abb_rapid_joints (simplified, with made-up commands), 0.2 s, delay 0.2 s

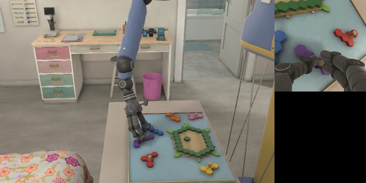R joints 81 40 -130 91 -23 19 98, 682 -164 48, -12 56 -82, 73 61 30, 5, tips 0 -15 176, 15 9 177, -15 15 178. Torso joints 871. Camera 1095 912 833, -31 -85 -43, -94 35 -1
MoveAbsJ [80.8,40.0,-129.6,91.0,-22.9,19.2,98.0], v10, fine, tool0;
g_MoveTo 4.7;
Set_thumb [0.0,-15.0,176.1];
Set_index [15.2,8.9,177.1];
Set_middle [-15.2,15.4,178.2];
Set_torso [870.8];

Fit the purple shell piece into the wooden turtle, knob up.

MoveAbsJ [82.2,44.3,-127.7,98.6,-22.0,12.2,105.6], v200, fine, tool0;
g_MoveTo 0.8;
Set_thumb [0.0,-12.1,175.2];
Set_index [15.2,9.1,177.0];
Set_middle [-15.2,12.2,177.2];
Set_torso [869.8];
